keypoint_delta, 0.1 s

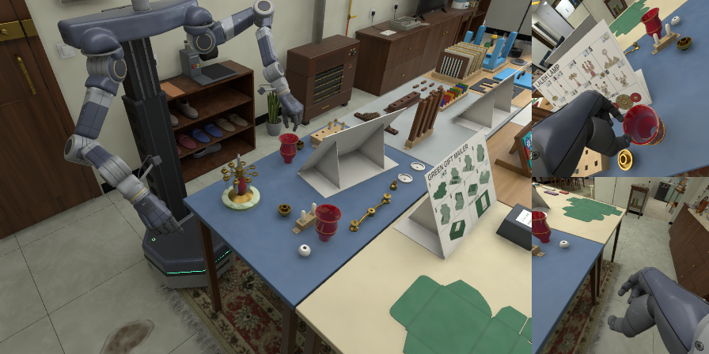R -274 764 721, 32 91 25, 60 1 -80, 24, tips 15 19 124, 15 74 125, 7 44 74, -10 40 66, -21 39 59. L 104 752 1278, 1 100 -1, -73 2 69, 13, tips 15 -27 124, 15 -66 126, 7 -44 74, -10 -40 66, -21 -39 59. Base. Camera 917, 0 63 78, 100 0 0

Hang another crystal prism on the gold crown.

R500500500503500497497500504t500500500i500501500m500500500r500500499l500500500 L541506538503500497498500505t500500500i500500500m500500500r500500500l500500500 B500500500
